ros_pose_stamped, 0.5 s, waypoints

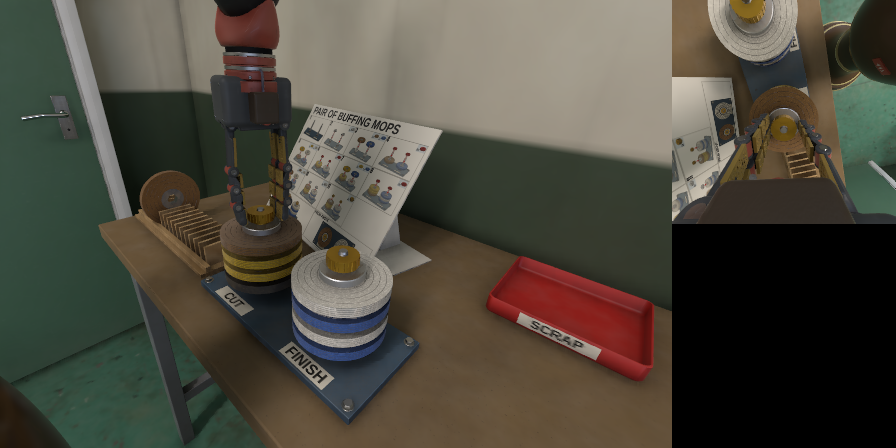R 483 -114 156, 0 0 -100, -76 65 0, 46. Base. Camera 87 -328 344, 87 21 -44, 25 -97 4
pose: {position: {x: 0.4828, y: -0.1139, z: 0.1556}, orientation: {x: 0.416, y: -0.909, z: -0.001, w: 0.000}}
gripper: {position: 0.0462}
base: {forward: 0.0000, left: 0.0000, turn_left: 0.000}

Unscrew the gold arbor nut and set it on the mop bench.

pose: {position: {x: 0.4829, y: -0.1142, z: 0.1554}, orientation: {x: 0.416, y: -0.909, z: -0.002, w: 0.000}}
gripper: {position: 0.0309}
